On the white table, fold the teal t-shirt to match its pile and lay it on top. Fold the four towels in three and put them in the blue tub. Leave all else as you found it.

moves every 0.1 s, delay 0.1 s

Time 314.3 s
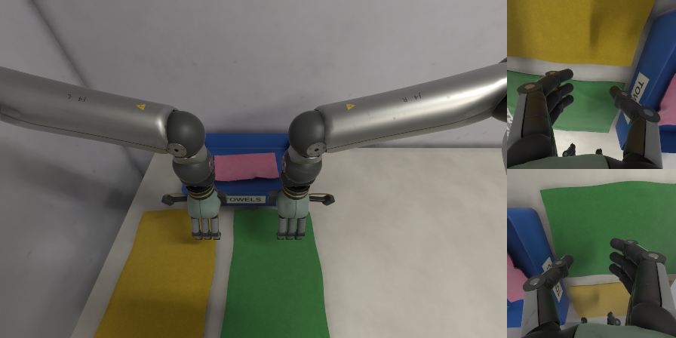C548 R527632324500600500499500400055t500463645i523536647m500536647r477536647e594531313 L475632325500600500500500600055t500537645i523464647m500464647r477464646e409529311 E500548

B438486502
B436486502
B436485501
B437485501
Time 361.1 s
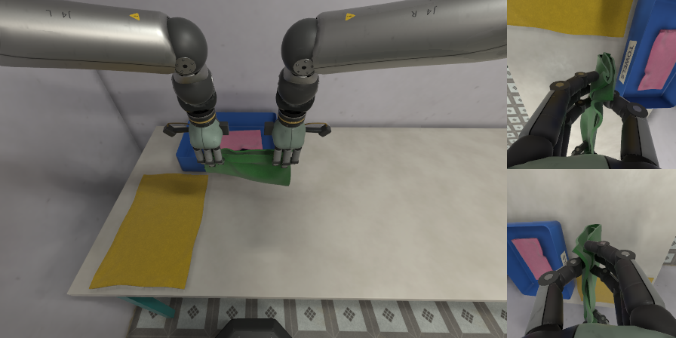C548 R524603358500599515500515401006t500488644i523499644m500512648r477503647e585511313 L476603358500599514501486599007t500517645i523502646m500492648r477501646e414512312 E500548

B529512499
B537514499
B543516498
B546518498
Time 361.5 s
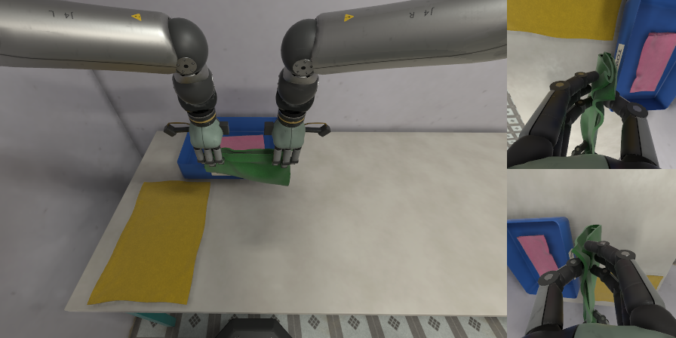C548 R525603358500599514500514401006t500488644i523499644m500512648r477503647e585511315 L476603359500599514501486599007t500517645i523502646m500492648r477501646e414512314 E500548

L500498497 B548520498
B548519498
B548518498
B545518499
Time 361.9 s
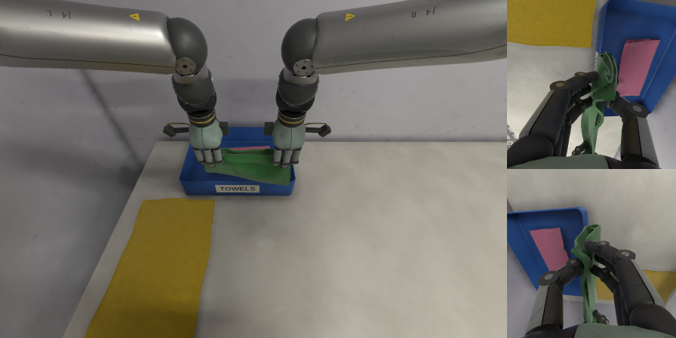C548 R525603358500599514500514401006t500488644i523499644m500512648r477503647e585511314 L476603358501599514501486599007t500517645i523502646m500492648r477501646e414512313 E500548

B539516499
B532513499
B524509499
B514505499
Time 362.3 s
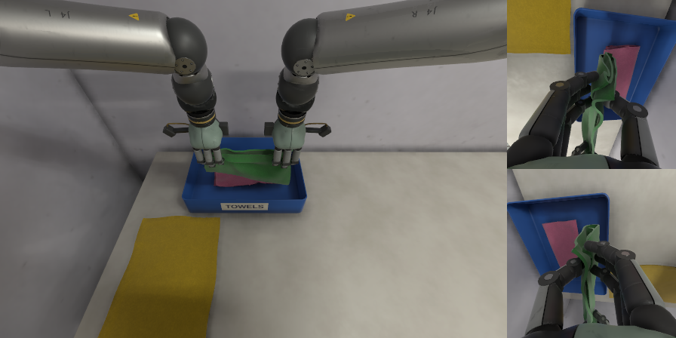C548 R525603357500599514500514401006t500488644i523499644m500512648r477503647e586510311 L476603357501599513501487599007t500517645i523502646m500492648r477501646e415511310 E500548

B505502500
hold
hold
hold
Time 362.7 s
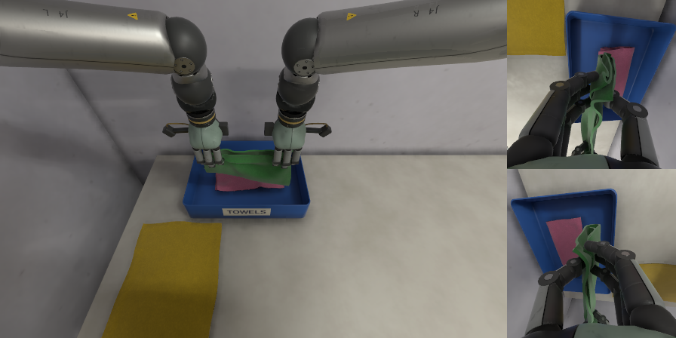C548 R525603357500599515500515401006t500488644i523499644m500512648r477503647e586510311 L476603357500599514501486599007t500517645i523502646m500492648r477501646e414512310 E500548

hold
hold
hold
hold
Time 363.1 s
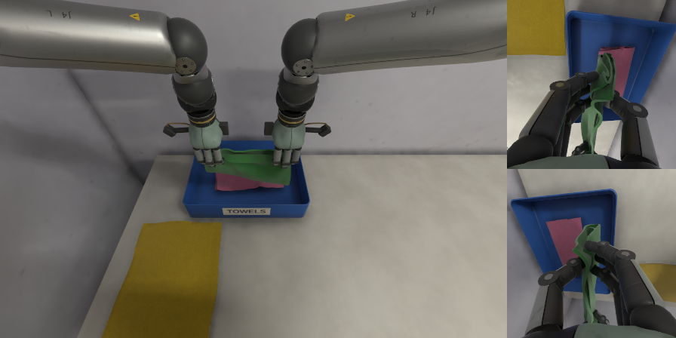C548 R525603358500599514500514401006t500488644i523499644m500512648r477503647e586511311 L476603358500599514501486599007t500517645i523502646m500492648r477501646e415512310 E500548

hold
hold
hold
hold
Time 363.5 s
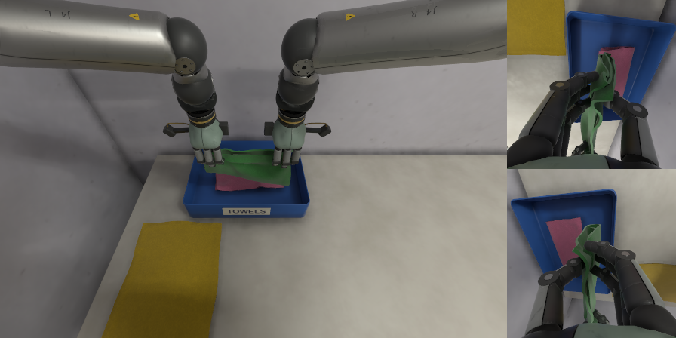C548 R525603358500599514500514401006t500488644i523499644m500512648r477503647e586511312 L476603358500599514501486599007t500517645i523502646m500492648r477501646e415512310 E500548

R500500507501500500500 L500500507501500500500
R499500515 L499500515502500500500
R499500519502501500500 L499500519503500500500
R500501520503501500500 L499501521503500500500
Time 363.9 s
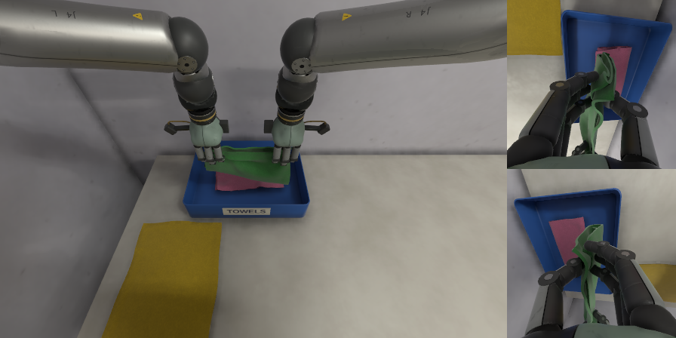C548 R524603362500599515500515401006t500488644i523499644m500512648r477503647e583512313 L476603362500599515501485599007t500517645i523502646m500492648r477501646e416512311 E500548

R500502520504500500500 L499502521503500500500
R500503521504500500500 L500502522504500500500
R499503522504501500500 L499503523504500500500
R499503522504501500500 L499504523504501500500
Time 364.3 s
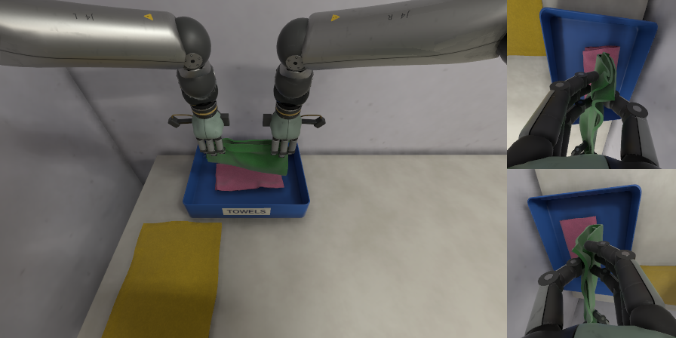C548 R524605372501598520499520402006t500488644i523499644m500512648r477503647e580514315 L476604373501598520501480598008t500518645i523502646m500492647r477501646e419515313 E500548

R499505523504500500500 L499505523504501500500
R500507523504500500500 L499506523505500500500
R500507523505500500500 L499507524505500500500
R499507522505501500500 L499508524505500500500e512506506
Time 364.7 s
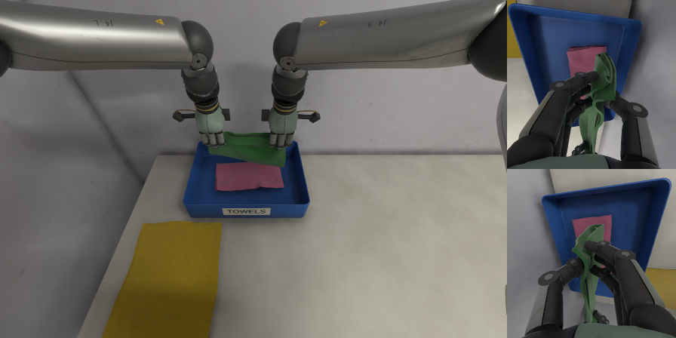C548 R524607383501597525499525403006t500488644i523499644m500512648r477503647e576517317 L475607383501597526502474597007t500518645i523502646m500492647r477501646e423518316 E500548

R500508522505501500500 L499508523505500500500e512508507
R500509522505500500500 L500508522505501500500
R500513523505500500500 L500513523505501500500
R500516525506501500500 L499516525506500500500
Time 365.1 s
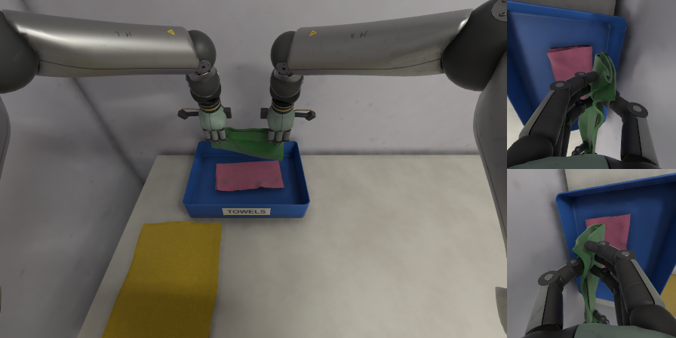C548 R523612393501595532498532405006t500488644i523499644m500512648r477503646e572522320 L475612394501595532503468595007t500518645i523502646m500493647r477501645e427522319 E500548

R500520524506501500500 L499520524506500500500
R500522521506500500500e487518507 L499522522506500500500
R500523515505500500500 L500523516506500500500
R500525509505500501500 L500525510505500500500
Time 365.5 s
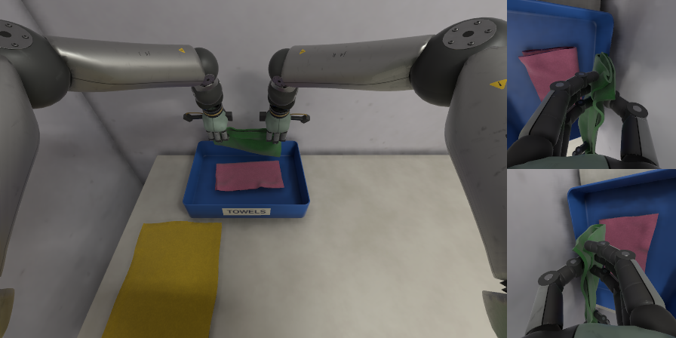C548 R523621404502592539498539408006t500488644i523499644m500512648r477503646e568529322 L475621405501592539503461592007t500518645i523502646m500493647r477501645e430530321 E500548

R500527503505501501500 L499527504505501500500
R501528498504501500500 L500528500504501499500
R500527495504501500500 L500526496504500499500
R500525493e505523504 L499525493503500500500e494522502
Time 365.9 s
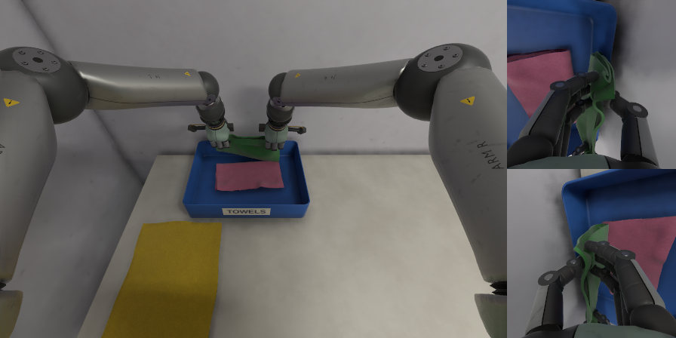C548 R523633405502590544497544410006t500488644i523499644m500512648r477503646e568536324 L475633407502590544503456590007t500518645i523502646m500493647r477501645e429537323 E500548

R501522487503500500500e510520502 L500522487503501500500
R501520482 L500520482503500500500
R501517478502500500500 L500517479
R500515478503500500500 L500516478502500500500
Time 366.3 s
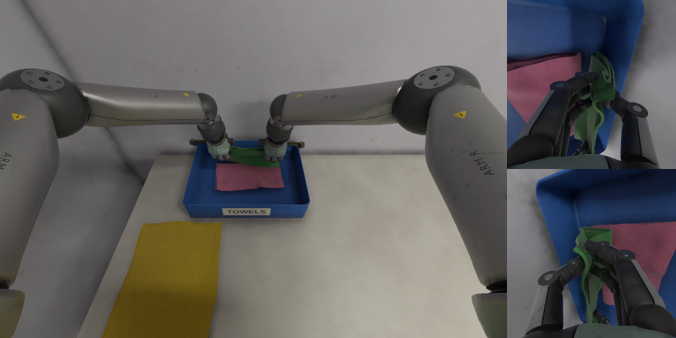C548 R523643400502588547497548412006t500488644i523499644m500512648r477502646e573542324 L475643402502588548504452588007t500518645i523502646m500493647r477502645e424543323 E500548

R500514480 L499514479503500500500
R501514481502500500500 L500513481
R501512481502500500500 L500512482502500500500
R501511481502500500500 L500511482502500500500
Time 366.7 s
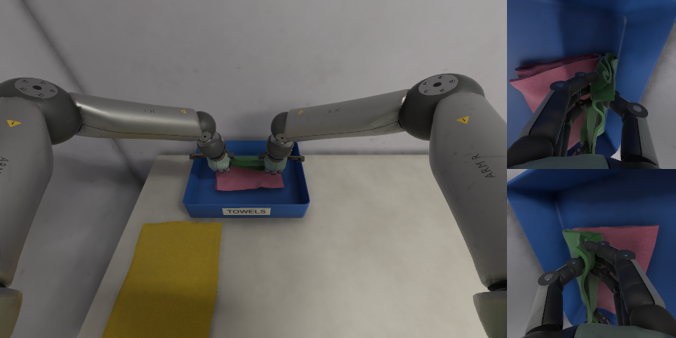C548 R523649391502586551497551414006t500488644i523499644m500512648r477502646e576545324 L475649394502586550503450586007t500518645i523502646m500493647r477502645e421545322 E500548

R501509482502500500500 L500509482502500500500
R500507484502500500500 L500506484502500500500
R500504490 L500503490
L500501496
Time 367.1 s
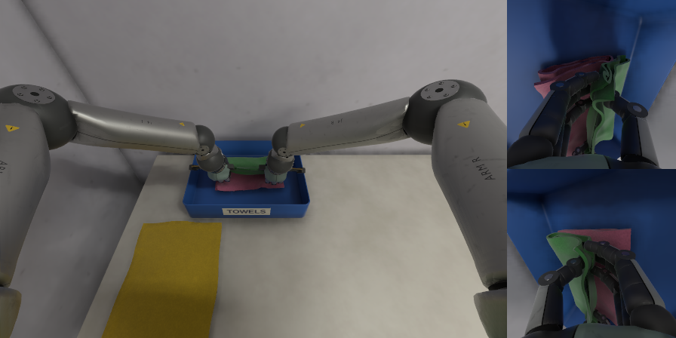C548 R523653385502585553497553415006t500488644i523499644m500512648r477502646e577546324 L475653387502585553504447585007t500518645i523502646m500493647r477502645e418547322 E500548

hold
hold
hold
R500498497498499500500 L500498494499499500500
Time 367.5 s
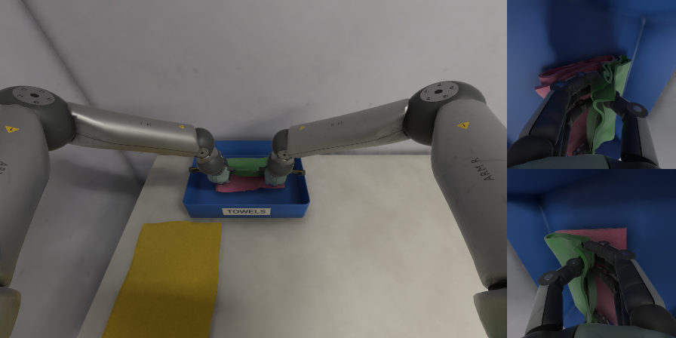C548 R523654385502585553497553415006t500487644i523499644m500512648r477502646e577547324 L475654386502585553504447585007t500518645i523502646m500493647r477502645e418547322 E500548

R500498495496499500500m500490496 L500498490497498500500t500487495i500504498
R501498495496499500500t500508497i500502500m500492496r500498498 L500498492496499500500t500489496i500500499m500506497r500500499
R501499496497499500500t500503500i500508502m500496498r500504500 L500498495496500500500t500492499i500492501m500500499r500493501
R501499497497500500500t500497501i500515502m500502499r500511500 L500499496496500500500t500498500i500486500m500493499r500485501
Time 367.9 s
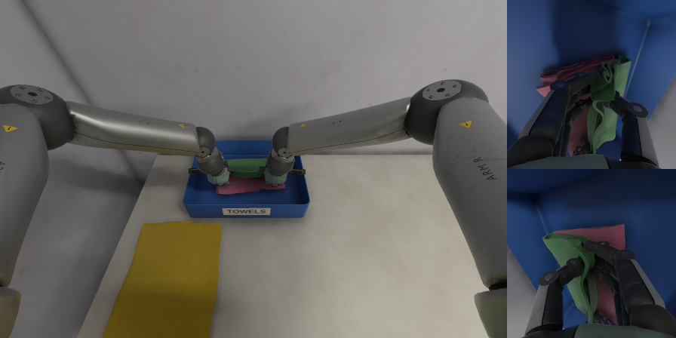C548 R523653383501587549498549413006t500488644i523500644m500512648r477503646e578546324 L475653384501587549502451587008t500518645i523501646m500492647r477501645e418546322 E500548

R500499497496500500500t500499501i500511502m500499499r500508500 L500499496497500500500t500496500i500487501m500497499r500488501
R500499496496500500500t500496501i500513501m500502498r500510500 L500499496497500500500t500499500i500486501m500495499r500486501
R500498496497500500500t500498501i500506501m500499498r500505500 L500498496496500500500i500492501m500498499r500494501
R500498497497500500500t500494500i500505500m500503498r500505500 L501498496496500500500t500503500i500494500m500495499r500495500
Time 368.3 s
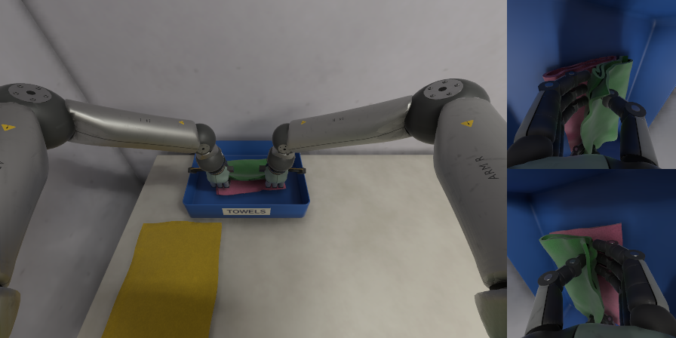C548 R523653382501590544498544410012t500485645i523514646m500515647r477513646e578545324 L475653382501590544502456590013t500516645i523486647m500485647r477486647e419546322 E500548

R500498497497500500500t500497500i500501500m500501499r500501500 L501499496497500500500t500501500i500499500m500498499r500499500
R500499496496500500500t500493500i500503500m500505499r500504500 L500499496497500500500t500505500i500497500m500496500r500497500
R500499497496500500500t500497500i500501500m500502500r500502500 L500499496497500500500t500502500i500499500m500500501r500499500
R500499497497500500500t500496500i500505500m500505501r500505500e494498501 L500498497497499500500t500505500i500496500m500497501r500496500
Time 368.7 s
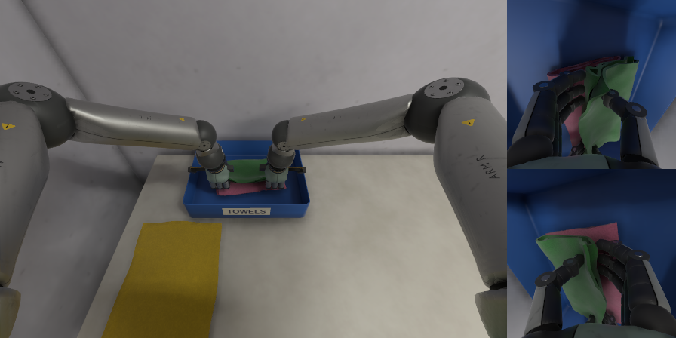C548 R523653381501592539498539408020t500480645i523517647m500517646r477517646e577545324 L475653381501592539502461592019t500518645i523482647m500482646r477483647e419546322 E500548

R500498496497500500500t500500499i500502500m500502501r500502500 L500498496496500500500t500501500i500499500m500500501r500499500
R500496495495500500500t500497500i500505500m500505501r500505500 L500497495495500500500t500504500i500496500m500496500r500496500
R500495493494500500500t500499500i500502500m500501500r500502500 L500496493494500500500t500501500i500499500m500499500r500499500e507496502
R500495492493500500500t500496500i500505500m500504500r500505500 L500495493493500500500t500504500i500496500m500496500r500496500
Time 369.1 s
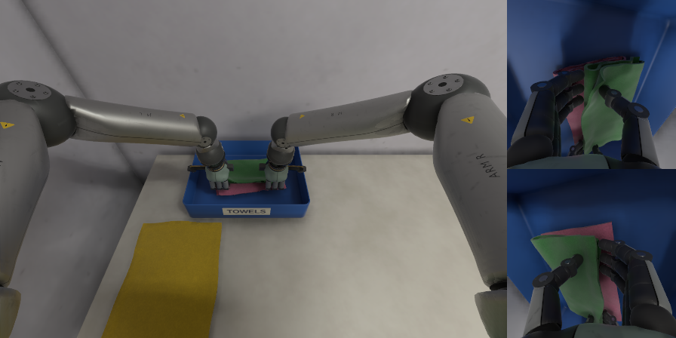C548 R523652379501594533498533406026t500477645i523521647m500521647r477521646e576543324 L475652379501594533502467594024t500521645i523480647m500480647r477480647e420544322 E500548

R500495492493500501500t500499500i500502500m500501500r500501500 L500495493493500500500t500501500i500500499m500499500r500499500
R500495492493500501500t500495500i500504500m500504500r500504500 L501495493493500500500t500504500i500497500m500496500r500496500
R501496492493500500500t500499500i500501500m500501500r500501500 L500495493493500501500t500501500i500499500m500500499r500499500
R500496492493500500500t500495500i500504500m500504500r500504500 L500495493493500501500t500504500i500496501m500496500r500496500
